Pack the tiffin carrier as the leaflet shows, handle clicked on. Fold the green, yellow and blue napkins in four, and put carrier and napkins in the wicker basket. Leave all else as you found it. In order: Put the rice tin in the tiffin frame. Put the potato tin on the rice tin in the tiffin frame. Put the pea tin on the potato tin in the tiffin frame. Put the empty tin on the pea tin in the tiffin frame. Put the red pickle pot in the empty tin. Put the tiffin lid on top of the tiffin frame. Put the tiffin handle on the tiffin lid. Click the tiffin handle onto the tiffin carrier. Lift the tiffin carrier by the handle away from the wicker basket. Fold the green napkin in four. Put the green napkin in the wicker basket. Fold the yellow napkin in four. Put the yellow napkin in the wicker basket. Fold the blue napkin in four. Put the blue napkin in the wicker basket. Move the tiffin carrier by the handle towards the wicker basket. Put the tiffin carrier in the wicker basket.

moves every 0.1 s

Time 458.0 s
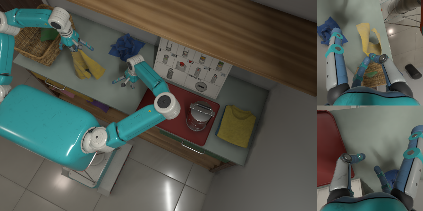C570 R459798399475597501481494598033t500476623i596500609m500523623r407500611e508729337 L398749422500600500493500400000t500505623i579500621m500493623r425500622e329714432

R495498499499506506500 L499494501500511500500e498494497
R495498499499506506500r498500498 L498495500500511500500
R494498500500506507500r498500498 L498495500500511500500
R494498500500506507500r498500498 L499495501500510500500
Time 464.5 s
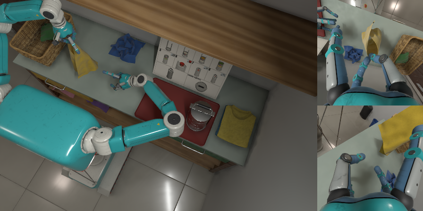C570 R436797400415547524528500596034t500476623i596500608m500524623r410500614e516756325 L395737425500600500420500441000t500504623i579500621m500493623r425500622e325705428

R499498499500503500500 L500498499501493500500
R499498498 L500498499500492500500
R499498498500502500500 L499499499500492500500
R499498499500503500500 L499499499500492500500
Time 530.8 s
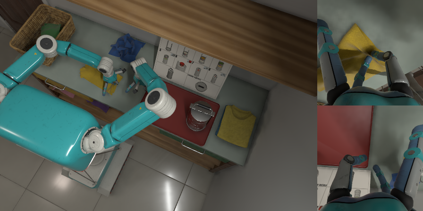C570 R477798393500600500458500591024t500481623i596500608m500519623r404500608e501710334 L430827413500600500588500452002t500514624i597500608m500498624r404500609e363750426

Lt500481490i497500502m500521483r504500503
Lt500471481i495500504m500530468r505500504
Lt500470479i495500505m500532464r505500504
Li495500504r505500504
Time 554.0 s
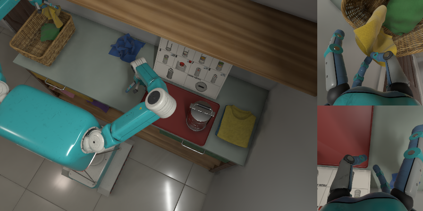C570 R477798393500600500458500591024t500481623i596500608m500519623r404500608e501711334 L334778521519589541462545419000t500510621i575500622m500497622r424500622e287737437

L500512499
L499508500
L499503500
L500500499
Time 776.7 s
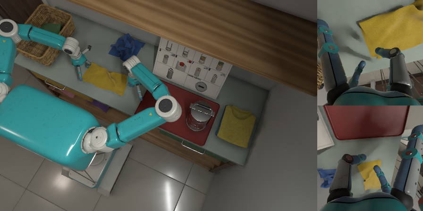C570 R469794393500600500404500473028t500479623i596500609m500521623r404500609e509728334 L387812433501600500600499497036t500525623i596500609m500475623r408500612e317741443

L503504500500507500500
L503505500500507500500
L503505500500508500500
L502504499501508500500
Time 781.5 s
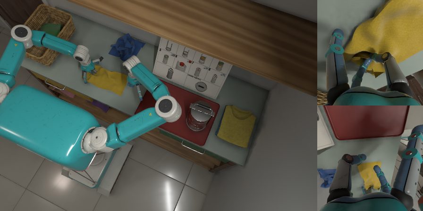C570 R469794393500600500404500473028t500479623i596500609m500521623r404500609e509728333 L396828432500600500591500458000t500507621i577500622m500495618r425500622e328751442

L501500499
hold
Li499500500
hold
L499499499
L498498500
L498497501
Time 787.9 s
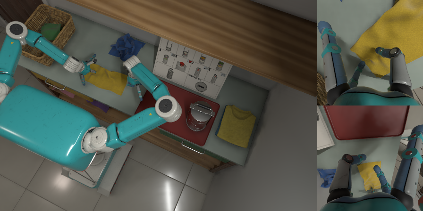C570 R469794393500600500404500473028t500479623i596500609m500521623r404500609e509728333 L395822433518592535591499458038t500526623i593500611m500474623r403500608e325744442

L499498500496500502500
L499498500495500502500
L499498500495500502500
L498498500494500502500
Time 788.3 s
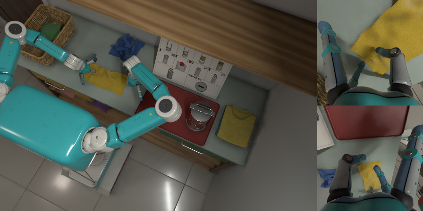C570 R469794393500600500404500473028t500479623i596500609m500521623r404500609e509728333 L395821433515595529591499458038t500526623i593500611m500474623r403500608e324744442

L499498501494500502500
L499498501494500503500
L499498500494500503500
L498498500494500502500
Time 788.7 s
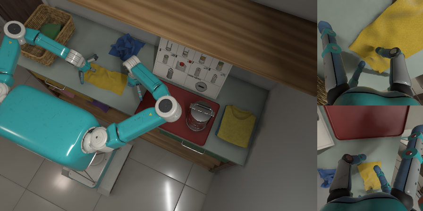C570 R469794393500600500404500473028t500479623i596500609m500521623r404500609e509728333 L394821433511597520591498458038t500526623i593500611m500474623r403500608e323744442

L498499501494500502500
L498500501494500502500
L497502501494500502500
L496504501493500501500
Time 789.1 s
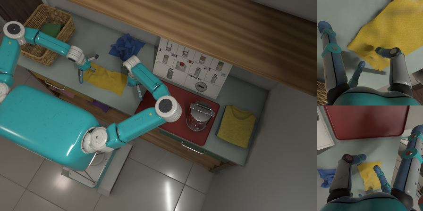C570 R469794393500600500404500473028t500479623i596500609m500521623r404500609e509728333 L393822434508599511591497458038t500526623i593500611m500474623r403500608e322745443

L496505501493500501500
L497505501494500501500
L497503501495500501500
L497502501496500501500
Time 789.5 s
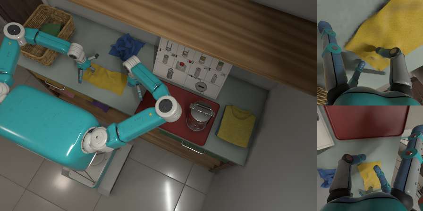C570 R469794393500600500404500473028t500479623i596500609m500521623r404500609e509728333 L392824434506600501591495458038t500526623i593500611m500474623r403500608e321748443

L498502500497500501500
L499501500498501501500
hold
L499499499499500500500
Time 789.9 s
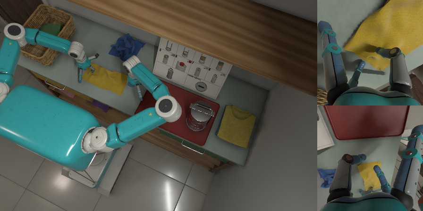C570 R469794393500600500404500473028t500479623i596500609m500521623r404500609e509728333 L391825435505600498591495458038t500526623i593500611m500474623r403500608e320749443

hold
hold
L500500499
L500501499501500500500
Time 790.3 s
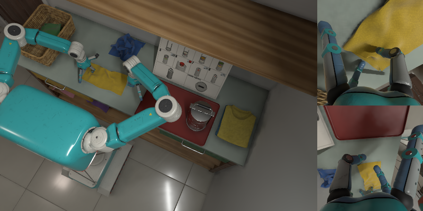C570 R469794393500600500404500473028t500479623i596500609m500521623r404500609e509728333 L391826435505600497591494458038t500526623i593500611m500474623r403500608e320749443

L500502498
L500503497
L499504497500500501500
L499503497
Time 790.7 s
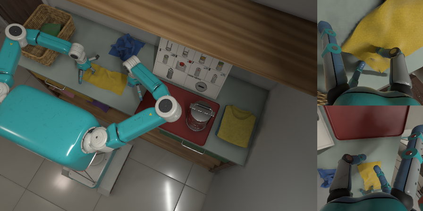C570 R469794393500600500404500473028t500479623i596500609m500521623r404500609e509728334 L391827434504600498591495458038t500526623i593500611m500474623r403500608e321750443

L500502497
L500503497501500500500m500500501
Lm500500501
hold
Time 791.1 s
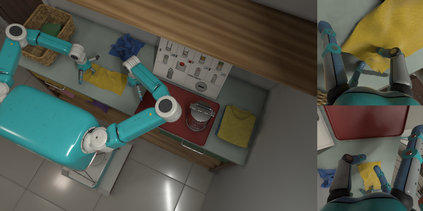C570 R469794393500600500404500473028t500479623i596500609m500521623r404500609e509728334 L391827434504600499591496458038t500526623i593500611m500474623r403500608e322750443

L499502498499500500500
hold
Lm500500501
Lt500496500i503500497m500503501
L501502497t500495500m500510501
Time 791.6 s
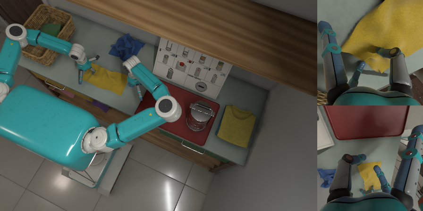C570 R469794393500600500404500473028t500479623i596500609m500521623r404500609e509728334 L391827434504600499591496458037t500525623i593500611m500475623r403500608e322750443

L503502497t500495500
L504503496t500495500m500499500
L504503497t500495500m500495500
L504502497t500495498i503500497m500508497
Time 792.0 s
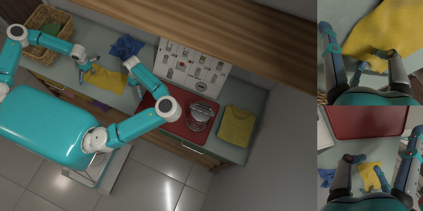C570 R469794393500600500404500473028t500479623i596500609m500521623r404500609e509728334 L393828433503600499591496458026t500518623i593500611m500479622r403500608e323750443

L503502497t500487492i501500499m500524489r503500502
L502502498t500479486i498500501m500536478r505500504
L501500499t500480486i496500503m500532476r505500505
Lt500486491i496500503m500520485r505500504
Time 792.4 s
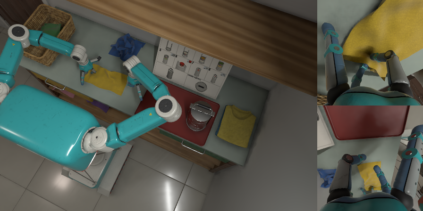C570 R469794393500600500404500473028t500479623i596500609m500521623r404500609e509728334 L394828432504600498591496458000t500508617i589500615m500496616r407500611e324751443

Lt500488493i497500502m500518488r505500504
Lt500489494m500516489r507500505
Lt500490495m500515491
Lt500493497i501500499m500510495
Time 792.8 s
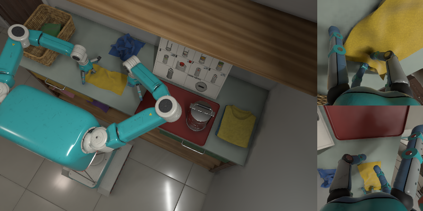C570 R469794393500600500404500473028t500479623i596500609m500521623r404500609e509728333 L394828432504600498591496458000t500509619i583500619m500496617r416500618e324751443

Lt500495499m500506499
Lt500497499i502500499m500504499r498500499
Lt500499500m500501501
Lt500500501i504500497m500500501r497500498
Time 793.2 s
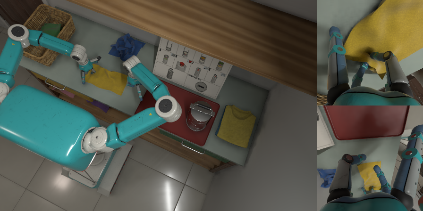C570 R469794393500600500404500473028t500479623i596500609m500521623r404500609e509728333 L394828432504600498591496458000t500509621i583500619m500495620r417500619e324751443

Lt500501501i505500497m500499502r496500497
Li505500496m500498501r495500496
Lt500502501i507500495m500498501r494500495
Lt500495498i507500495m500508496r493500495
Lt500486492i505500496m500520486r494500496
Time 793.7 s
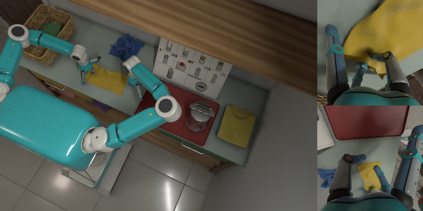C570 R469794393500600500404500473028t500479623i596500609m500521623r404500609e509728334 L394828432504600498591496458000t500508621i588500615m500495620r414500617e324751443

Lt500479485i502500499m500529474r497500498
Lt500479484i498500501m500529473r501500500
Li495500503r503500502
Li494500504
Li494500504r505500503
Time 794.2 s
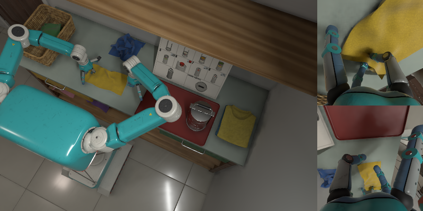C570 R469794393500600500404500473028t500479623i596500609m500521623r404500609e509728334 L394828432504600498591496458000t500507620i584500617m500496620r414500617e324751443

Li494500503
Li496500502
L500498499r504500502
L500496499i497500501
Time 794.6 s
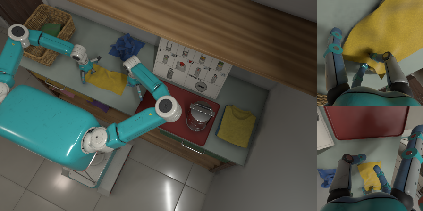C570 R469794393500600500404500473028t500479623i596500609m500521623r404500609e509728334 L394828432504600498591496458000t500507620i580500620m500496620r419500619e324751443

L501493499r503500502
L502490499i497500501r503500501
L503488498i498500501
L503486498r501500500
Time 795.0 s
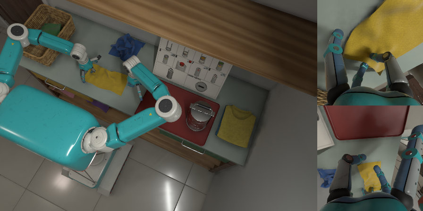C570 R469794393500600500404500473028t500479623i596500609m500521623r404500609e509728334 L395824432504600498591496458000t500507620i576500621m500496620r423500621e324749443

L504486498501500501500r502500501
L505487497501500502500e509489498
L506487496501500502500
L507487496501500502500
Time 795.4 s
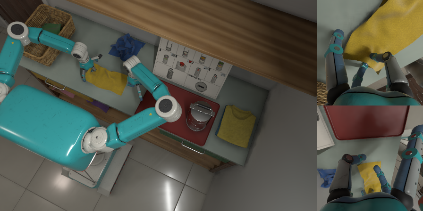C570 R469794393500600500404500473028t500479623i596500609m500521623r404500609e509728334 L397819431501600500591499458000t500507620i576500622m500496620r424500622e327745442

L507488496501500502500
L508489496501500502500
L509490496501500502500
L509490495501500502500
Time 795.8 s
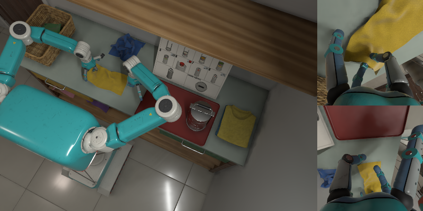C570 R469794393500600500404500473028t500479623i596500609m500521623r404500609e509728334 L401815429498600501591502458000t500507620i576500622m500496620r424500622e332742441

L508492495501500502500
L507493496501500502500
L506494497
L504495498501500501500
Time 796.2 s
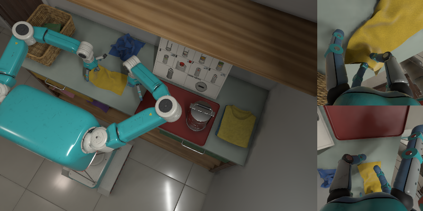C570 R469794393500600500404500473028t500479623i596500609m500521623r404500609e509728334 L404812428496600502591505458000t500507620i576500622m500496620r424500622e336741439

L502496498
hold
hold
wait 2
L501496499
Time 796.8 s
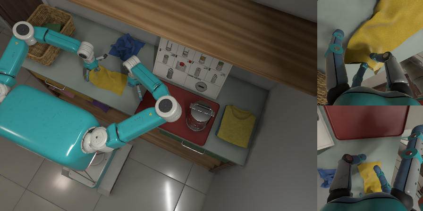C570 R469794393500600500404500473028t500479623i596500609m500521623r404500609e509728334 L404812428495600503591506458000t500507620i576500622m500496620r424500622e338741439

L503492498
L505488497499500500500
L505486496
L506484496500500499500
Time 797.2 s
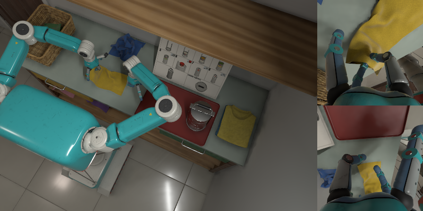C570 R469794393500600500404500473028t500479623i596500609m500521623r404500609e509728334 L406807426495600502591505458000t500507620i576500622m500496620r424500622e339739438

L506481496500500499500
L506480496
L506481496499500499500
L505481496
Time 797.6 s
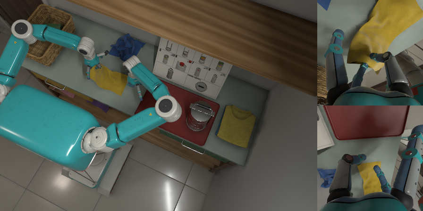C570 R469794393500600500404500473028t500479623i596500609m500521623r404500609e509728334 L409799425497600501591503458000t500507620i576500622m500496620r424500622e340735437

L504479496
L503479496500500499500
L502480496
L501480497499500499500
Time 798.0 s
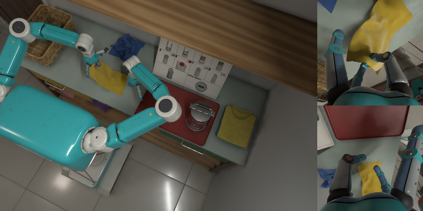C570 R469794393500600500404500473028t500479623i596500609m500521623r404500609e509728334 L410791423498600501591502458000t500507620i576500622m500496620r424500622e340731436

L501479497
L501479497500500499500
L501479497500499499500
L499479497
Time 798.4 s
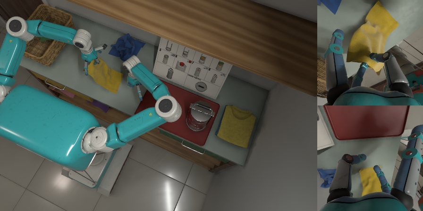C570 R469794393500600500404500473028t500479623i596500609m500521623r404500609e509728334 L411782423499600500591501459000t500507620i576500622m500496620r424500622e340727435

L498479498500499499500
L498480498500498499500
L497480498500497500500
L496479499500496500500
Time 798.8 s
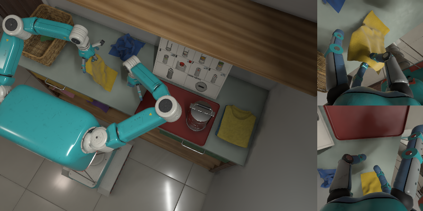C570 R469794393500600500404500473028t500479623i596500609m500521623r404500609e509728334 L410774422500600500593500462000t500507620i576500622m500496620r424500622e338723434

L496479499500496500500
L495480499500496500500
L495480499500496500500
L495480499500495500500
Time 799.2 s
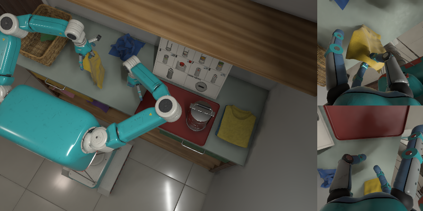C570 R469794393500600500404500473028t500479623i596500609m500521623r404500609e509728334 L408766422500600500595500468000t500507620i576500622m500496620r424500622e337719433

L495480499500495500500
L495482499500496500500
L496485499500497500500
L497489499500498500500
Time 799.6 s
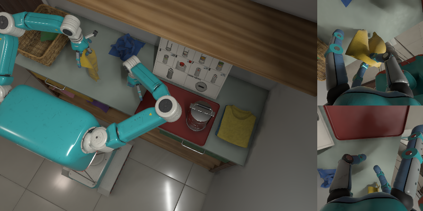C570 R469794393500600500404500473028t500479623i596500609m500521623r404500609e509728334 L406759422500600500596500474000t500507620i576500622m500496620r424500622e335715432

L498492500500498500500
L499495500
L499497499
hold
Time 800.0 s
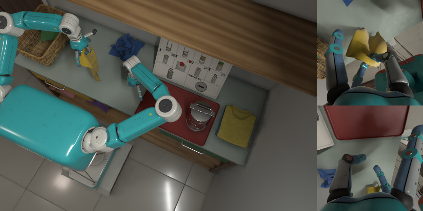C570 R469794393500600500404500473028t500479623i596500609m500521623r404500609e509728334 L406758422500600500597500475000t500507620i576500622m500496620r424500622e334715431

hold
hold
hold
hold
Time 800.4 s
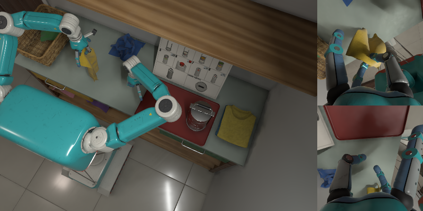C570 R469794393500600500404500473028t500479623i596500609m500521623r404500609e509728334 L406758422500600500597500475000t500507620i576500622m500496620r424500622e334715431

hold
hold
hold
hold
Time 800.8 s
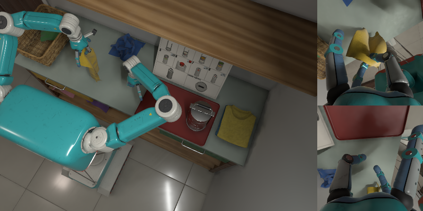C570 R469794393500600500404500473028t500479623i596500609m500521623r404500609e509728334 L406758422500600500597500475000t500507620i576500622m500496620r424500622e334715431

hold
hold
hold
hold
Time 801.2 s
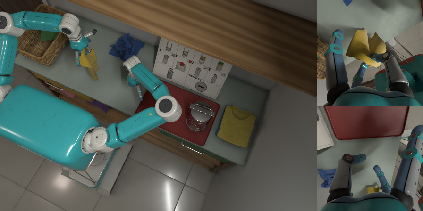C570 R469794393500600500404500473028t500479623i596500609m500521623r404500609e509728334 L406758422500600500597500475000t500507620i576500622m500496620r424500622e334715431

hold
hold
hold
hold
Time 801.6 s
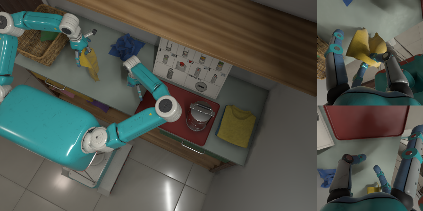C570 R469794393500600500404500473028t500479623i596500609m500521623r404500609e509728334 L406758422500600500597500475000t500507620i576500622m500496620r424500622e334715431

hold
hold
hold
hold
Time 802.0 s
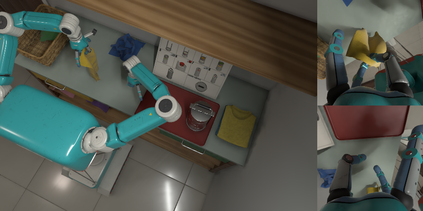C570 R469794393500600500404500473028t500479623i596500609m500521623r404500609e509728334 L406758422500600500597500475000t500507620i576500622m500496620r424500622e334715431

hold
hold
hold
hold
hold
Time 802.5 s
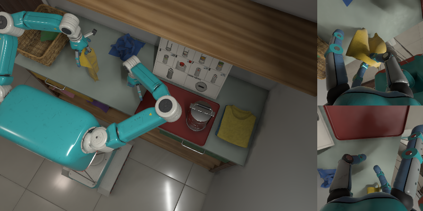C570 R469794393500600500404500473028t500479623i596500609m500521623r404500609e509728334 L406758422500600500597500475000t500507620i576500622m500496620r424500622e334715431

L498496500500502500500e498496498
L495493501501504500500
L492489502501505500500
L489487503501507500500
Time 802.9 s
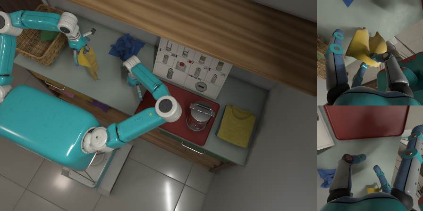C570 R469794393500600500404500473028t500479623i596500609m500521623r404500609e509728333 L404755423500600500595500470000t500507620i576500622m500496620r424500622e333713431

L487485504501509500500
L487484504501510500500
L486483504502509500500
L486483504502509500500
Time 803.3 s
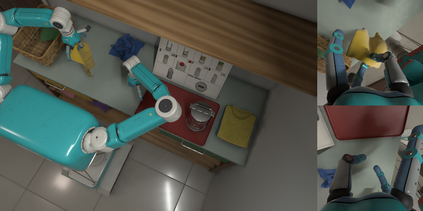C570 R469794393500600500404500473028t500479623i596500609m500521623r404500609e509728333 L398749425500600502590501457000t500507620i576500622m500496620r424500622e328711431

L486483505501510499500
L486484505501510500500
L486484504501510500500
L487483504501510500500e487491496
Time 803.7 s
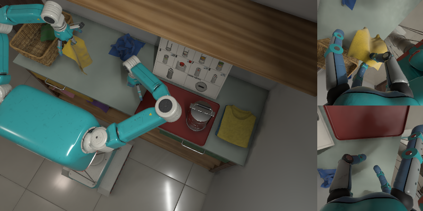C570 R469794393500600500404500473028t500479623i596500609m500521623r404500609e509728333 L392743428501600504583501444000t500507620i576500622m500496620r424500622e322710431

L486483504502510500500e485487493
L486484504502510500500e486491495
L485486505501509500500e487496498
L485488506501509500500e485495497
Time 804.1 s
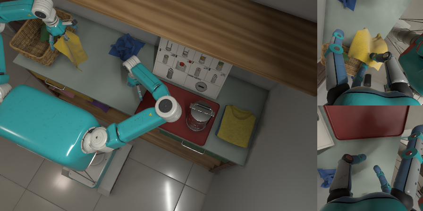C570 R469794393500600500404500473028t500479623i596500609m500521623r404500609e509728333 L386736430502600506574502433000t500507620i576500622m500496620r424500622e316706429

L484489506502510500500e484493495
L483490506502510500500e484495496
L483492507501510500500
L482495509501510501500
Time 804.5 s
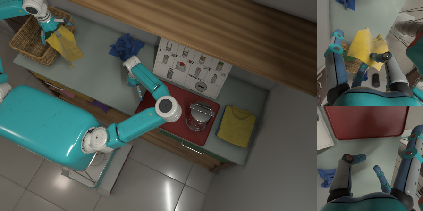C570 R469794393500600500404500473028t500479623i596500609m500521623r404500609e509728334 L379733433503600508563504422000t500507620i576500622m500496620r424500622e310704428

L482496509502509501500e483499497
L482495507502509500500e482495494
L482494507501510500500m500528474e483498496
L482494508501510501500
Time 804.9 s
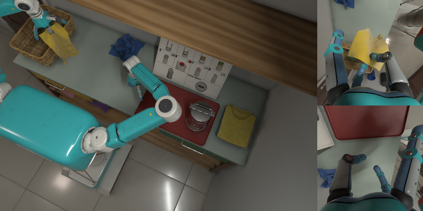C570 R469794393500600500404500473028t500479623i596500609m500521623r404500609e509728334 L372731437504599509551506414000t500507620i576500622m500496620r424500622e302703427

L482496509502510501500
L482495508502510500500
L481495507501509500500
L481495507501509501500e485500495
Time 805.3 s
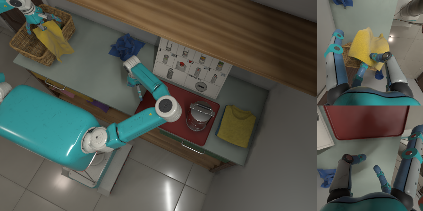C570 R469794393500600500404500473028t500479623i596500609m500521623r404500609e509728334 L364730441505599511538508408000t500507620i576500622m500496620r424500622e296706426

L482495508502510501500e485497492
R500499499 L483495508502510501500e485500494
L482496508501510501500e486503497
L481497509501510501500
